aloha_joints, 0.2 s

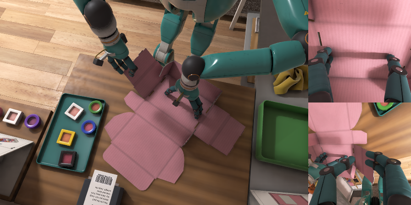R joints 122 49 -105 95 -65 53 -18, 509 -34 146, 4 26 -96, -18 -95 -26, 24, tips 0 -20 144, 12 22 146, -12 21 145. L joints 87 60 -81 106 -103 72 -33, 475 176 17, 7 -1 -100, -19 -98 -1, 126, tips 0 76 146, 12 -74 146, -12 -74 146. Torso joints 443. Base. Camera 822 241 817, -34 -19 -92, -46 89 -1
[1.513, 1.041, -1.414, 1.846, -1.792, 1.263, -0.583, 1.00, 0.000, 0.076, 0.146, 0.012, -0.074, 0.146, -0.012, -0.074, 0.146, 2.129, 0.862, -1.836, 1.663, -1.133, 0.921, -0.318, 0.19, 0.000, -0.020, 0.144, 0.012, 0.022, 0.146, -0.012, 0.021, 0.145, 0.443, 0.000, 0.000, 0.000]

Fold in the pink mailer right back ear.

[1.495, 1.035, -1.423, 1.835, -1.806, 1.241, -0.589, 0.93, 0.000, 0.063, 0.150, 0.012, -0.074, 0.146, -0.012, -0.046, 0.152, 2.082, 0.786, -1.849, 1.500, -1.096, 0.924, -0.419, 0.23, 0.000, -0.024, 0.145, 0.012, 0.022, 0.146, -0.012, 0.023, 0.146, 0.442, 0.000, 0.000, 0.000]
